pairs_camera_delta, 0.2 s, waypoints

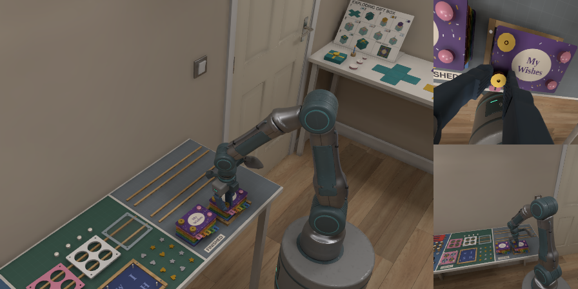R 43 222 1796, 5 72 69, 67 -54 51, 22. Base. Camera 2148, 4 -79 -61

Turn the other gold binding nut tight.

position x=+1 y=+0 z=-1 rotation rx=-0.5 ry=+5.5 rz=+4.3 grip=-1 | base forward=+0 left=+0 turn_left=+0.0
